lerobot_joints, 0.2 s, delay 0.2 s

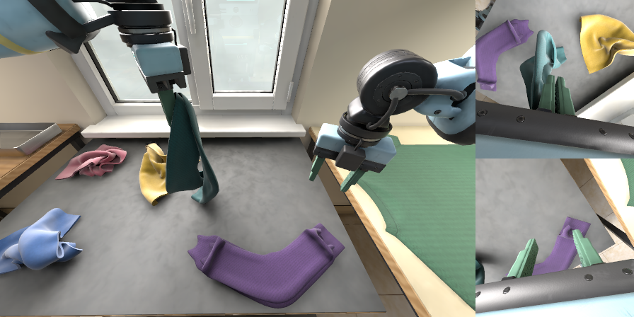R joints 152 47 -104 115 -72 87 92, 471 -206 329, 0 0 -100, -45 -89 0, 56. L joints 148 27 -80 91 110 -109 10, 506 119 458, 1 1 -100, 86 52 1, 3. Torso joints 256. Base. Head 0 43. Camera 242 0 608, 73 0 -68, 0 -100 0
{"right_j1.pos": 152.1, "right_j2.pos": 46.8, "right_j3.pos": -104.3, "right_j4.pos": 114.9, "right_j5.pos": -72.0, "right_j6.pos": 87.1, "right_j7.pos": 92.1, "right_grip.pos": 51, "left_j1.pos": 148.0, "left_j2.pos": 27.0, "left_j3.pos": -80.4, "left_j4.pos": 91.0, "left_j5.pos": 110.3, "left_j6.pos": -108.6, "left_j7.pos": 10.0, "left_grip.pos": 3, "t1.pos": 256.0, "forward.pos": 0.0, "left.pos": 0.0, "turn_left.pos": 0.0, "pan.pos": -0.1, "tilt.pos": 43.0}

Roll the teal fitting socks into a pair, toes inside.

{"right_j1.pos": 152.2, "right_j2.pos": 46.9, "right_j3.pos": -104.2, "right_j4.pos": 114.9, "right_j5.pos": -71.9, "right_j6.pos": 87.1, "right_j7.pos": 92.1, "right_grip.pos": 51, "left_j1.pos": 150.5, "left_j2.pos": 23.2, "left_j3.pos": -81.9, "left_j4.pos": 85.3, "left_j5.pos": 111.4, "left_j6.pos": -108.8, "left_j7.pos": -7.2, "left_grip.pos": 4, "t1.pos": 255.7, "forward.pos": -0.1, "left.pos": 0.1, "turn_left.pos": 0.0, "pan.pos": 0.0, "tilt.pos": 43.0}
